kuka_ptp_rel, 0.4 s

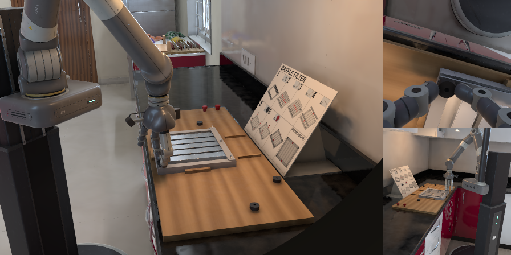R joints 29 33 42 127 -48 40 -113, 464 63 71, -3 2 -100, -81 59 4, 19, tips 0 -23 175, 30 117 163, 0 20 178, -30 113 167. Torso joints 814. Base. Camera 1110 -828 586, -48 80 -36, 86 50 -3

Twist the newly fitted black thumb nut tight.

PTP_REL {A1 -7.51, A2 -3.82, A3 -9.44, A4 1.20, A5 11.14, A6 -5.96, A7 39.32}
GRIP(4.5)
SET_thumb({thumb_x 0.0, thumb_y 1.0, thumb_z 0.3})
SET_index({index_x 0.0, index_y -9.4, index_z 6.1})
SET_ring({ring_x 0.0, ring_y -2.8, ring_z 1.8})
